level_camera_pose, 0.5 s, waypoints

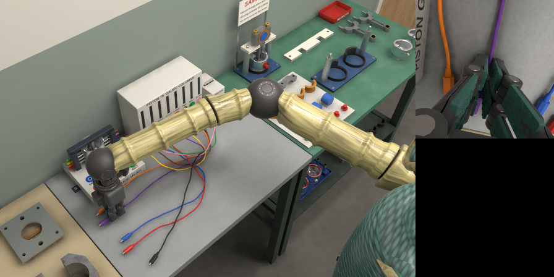R -277 1157 724, -1 100 -1, 68 0 -73, 6. Camera 1174, 0 75 66, 100 0 0
R431789431499600499568500427006

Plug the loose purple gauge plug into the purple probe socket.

R430776433496598520578516439000
